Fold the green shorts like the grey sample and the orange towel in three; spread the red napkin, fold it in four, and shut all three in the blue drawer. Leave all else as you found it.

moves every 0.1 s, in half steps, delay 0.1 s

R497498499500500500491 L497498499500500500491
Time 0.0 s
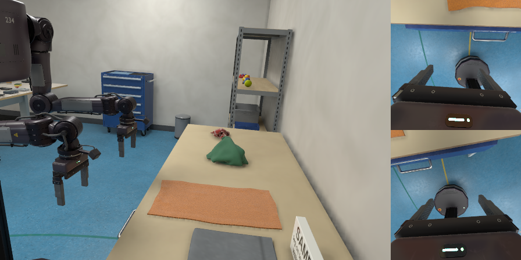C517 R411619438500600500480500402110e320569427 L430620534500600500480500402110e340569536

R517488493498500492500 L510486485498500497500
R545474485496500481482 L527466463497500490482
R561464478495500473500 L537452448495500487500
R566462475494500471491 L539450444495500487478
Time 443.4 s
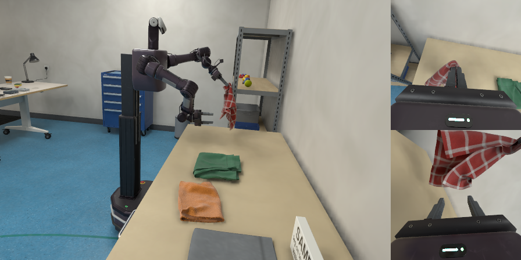C517 R540619709599494488491404475057e494563658 L562562721573565480486486402002e508516808

R506496515472506491503e507488535 L495488480e502480480
R506498515473506493500e505490536 L494488482e502480480
R506498515474506492500e504492535 L494488482e502480483
R502498508485504495500e502494522 L496492489
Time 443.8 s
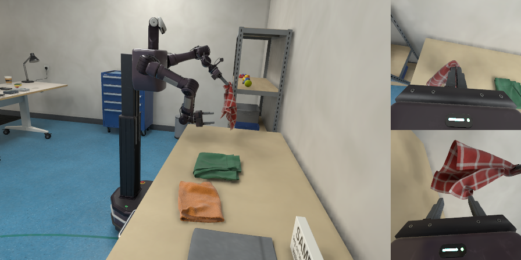C517 R542619712598484486484401497060e495561665 L561559717573565480486486402002e508511804

R498496501
R497498499 L496498498
R497500499500500500500
hold
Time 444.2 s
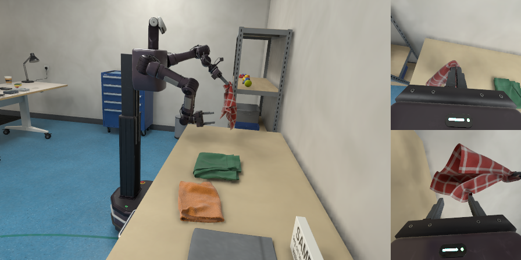C517 R542619713597482485482402502060e495560668 L561559716573565480486486402002e508509802

hold
hold
hold
hold
hold
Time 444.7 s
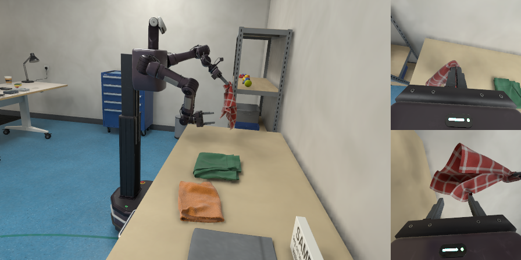C517 R542619713597482485482402502060e495560668 L561559716573565480486486402002e508509802

hold
hold
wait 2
R516490495
R532484491
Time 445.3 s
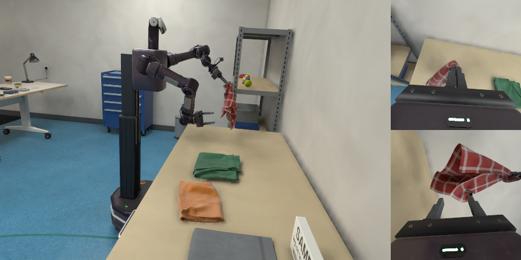C517 R542619713597482485483402502060e495560668 L561559716573565480486486402002e508509802

R536482490
R532484491
R526488494498498501500
R520490495
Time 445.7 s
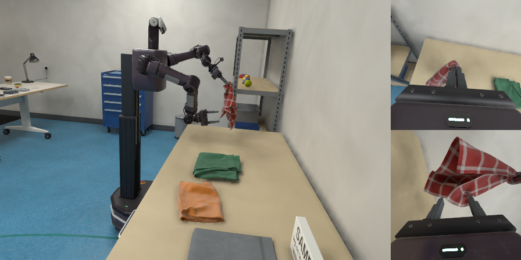C517 R551615711597482486483402502060e497556668 L561559716573565480486486402002e508509802

R514492496
R511494496499500498488
hold
R501500497500500500475
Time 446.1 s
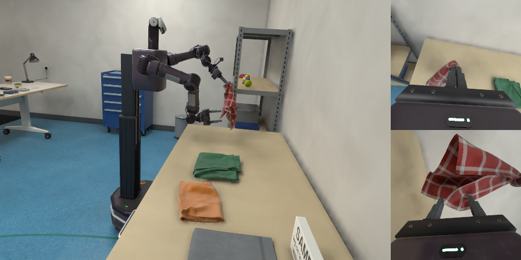C517 R554614711597482487482402503060e498553668 L561559716573565480486486402002e508509802

R499502498
R499502498500500500474
R499504498
R499504498502500499487
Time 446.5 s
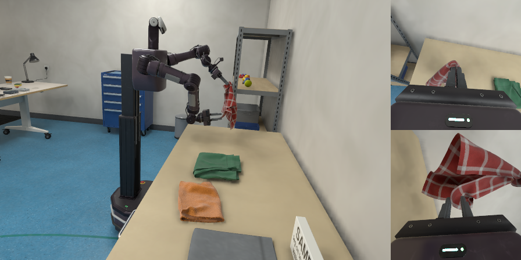C517 R555615710597482487482402503023e498553669 L561559716573565480486486402002e508509802

R499504498
R499504498500500500490
R500506500
R500504500
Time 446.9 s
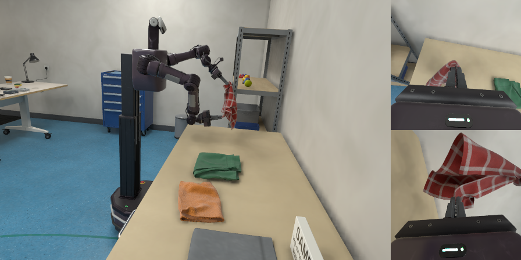C517 R555616710597482486482402503002e497554670 L561559716573565480486486402002e508509802

R499502498
R496500498
hold
hold
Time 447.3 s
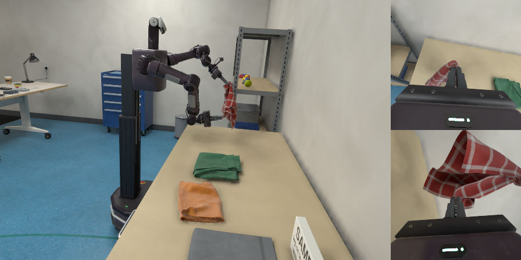C517 R555617710597482486482402503002e497554670 L561559716573565480486486402002e508509802

hold
hold
hold
hold
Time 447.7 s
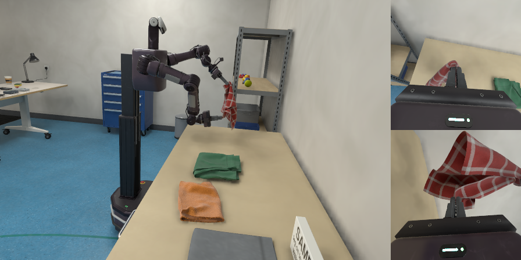C517 R555617710597482486482402503002e497554670 L561559716573565480486486402002e508509802

hold
hold
hold
hold
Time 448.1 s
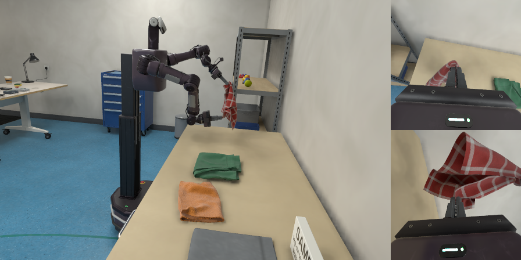C517 R555617710597482486482402503002e497554670 L561559716573565480486486402002e508509802

hold
hold
hold
hold
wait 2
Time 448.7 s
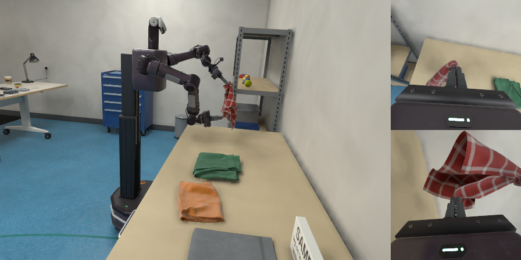C517 R555617710597482486482402503002e497554670 L561559716573565480486486402002e508509802

hold
hold
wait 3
Re504492502
hold
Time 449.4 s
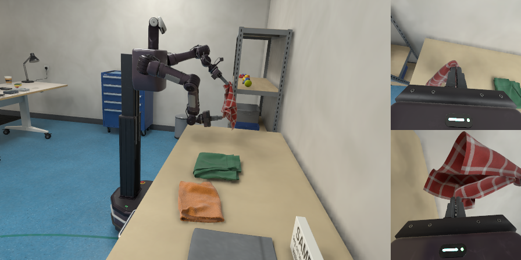C517 R555617710597482486482402503002e497554670 L561559716573565480486486402002e508509802

Re503484505
hold
Re504486507
R501498490499498510500 L500500504
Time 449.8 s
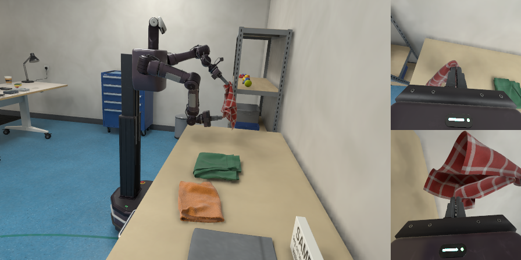C517 R555617710597482486482402503002e498552671 L561559716573565480486486402002e508509802

R505494476497494523500 L508500514499498498500
R506492466498492529500 L512500516
R506490466498490529500 L512502516499500498500
R508488465498490529500 L513502518499500498500
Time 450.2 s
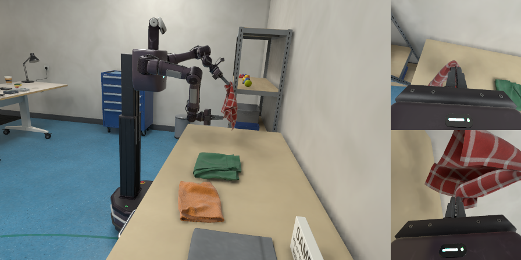C517 R557616705600499491499400504002e500542664 L564559719574564480486486402002e507510805

R508486465497492530500 L513504518499500498500
R508486465497492530500 L514504515499500498500
R508484465497492530500 L514502515498500497500
R505492474498494524500e483452447 L512502512
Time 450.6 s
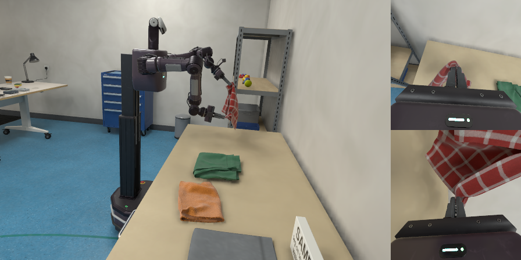C517 R559613698598521498521403507002e500526655 L567561723575563480486485402002e506513809

R503492482499496514500e480498419 L507502508
R506484478499496505500e478514420 L506500503501502497500
R506480475498496501500e482508446 L505500501
R507480477498496501500e484498461 L506500506501502497500
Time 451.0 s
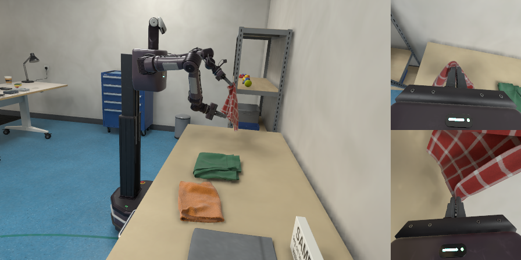C517 R560610693595531501531405509002e496522640 L570561724575562479485485402002e505514812

R509476472499494505500e477482458 L511502510499504498500
R514468464498494508500e466478439 L516504511499506498500
R517462458498494508500e453492421 L518506510
R518460455498492508500e445504419 L517506509498504497500
